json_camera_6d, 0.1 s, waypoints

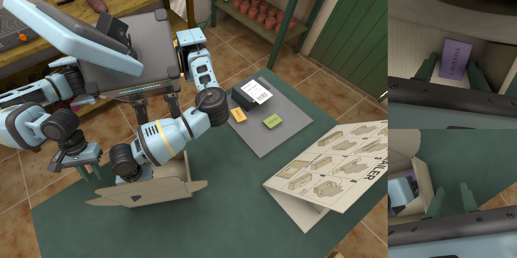R -333 158 643, 13 81 57, -99 16 -1, 31. L -185 222 715, 9 65 76, -99 17 -2, 57. Base. Camera 734, -7 -49 -87
{"right": {"position": [-0.333, 0.158, 0.643], "rotation": [0.106, 0.561, -0.821, -0.986, 0.165, -0.014], "gripper": 0.031}, "left": {"position": [-0.185, 0.222, 0.715], "rotation": [0.138, 0.744, -0.654, -0.986, 0.166, -0.020], "gripper": 0.057}, "base": [0.000, 0.000, 0.000]}

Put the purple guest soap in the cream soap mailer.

{"right": {"position": [-0.332, 0.159, 0.643], "rotation": [0.106, 0.554, -0.826, -0.986, 0.163, -0.017], "gripper": 0.031}, "left": {"position": [-0.187, 0.208, 0.690], "rotation": [0.138, 0.751, -0.645, -0.986, 0.166, -0.017], "gripper": 0.057}, "base": [0.001, 0.000, 0.000]}
